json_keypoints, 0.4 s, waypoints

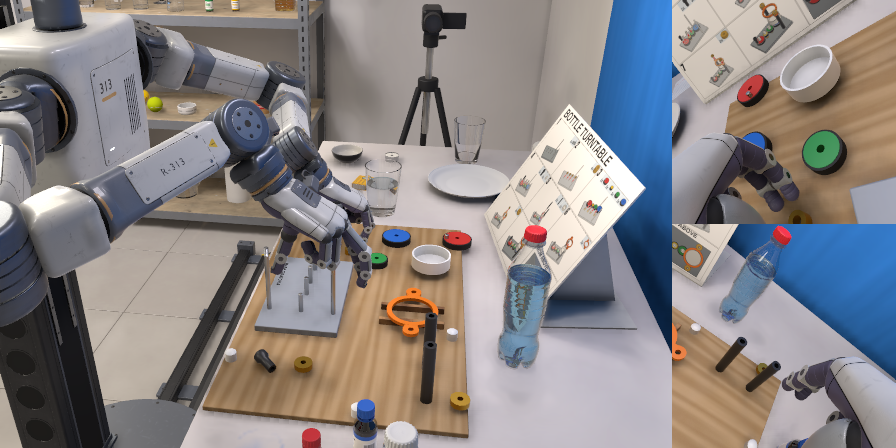R 500 -240 212, 0 0 -100, 100 -4 0, 96, tips 15 -12 123, 24 105 124, 6 106 125, -10 40 66, -22 39 60. L 492 159 38, 0 0 -100, -95 -31 0, 27, tips 15 -25 125, 24 -67 125, 6 -67 125, -10 -40 66, -22 -39 59. Camera 632 -1004 689, -13 88 -46, 99 14 0
{"right": {"points": [500.3, -240.0, 331.9, 442.3, -237.8, 212.0, 558.2, -242.4, 211.9], "thumb": [15.1, -12.3, 123.0], "index": [23.9, 105.4, 124.4], "middle": [6.1, 106.3, 125.3], "ring": [-10.2, 39.8, 66.2], "little": [-21.7, 38.8, 60.0]}, "left": {"points": [491.6, 158.5, 157.6, 469.2, 151.3, 37.6, 513.9, 165.8, 37.6], "thumb": [14.7, -25.2, 124.5], "index": [23.7, -67.3, 125.0], "middle": [5.8, -67.2, 124.7], "ring": [-10.0, -40.1, 65.8], "little": [-21.7, -38.9, 59.3]}}

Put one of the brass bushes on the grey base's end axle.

{"right": {"thumb": [14.9, -12.0, 123.1], "index": [23.1, 105.7, 124.2], "middle": [6.0, 106.3, 125.3], "ring": [-10.2, 40.1, 65.7], "little": [-21.6, 39.1, 60.1]}, "left": {"points": [492.1, 159.3, 147.4, 469.9, 152.2, 27.4, 514.4, 166.6, 27.5], "thumb": [15.2, -26.0, 123.8], "index": [23.7, -67.5, 125.0], "middle": [5.8, -67.4, 124.8], "ring": [-10.1, -40.1, 65.9], "little": [-21.5, -39.0, 59.3]}}
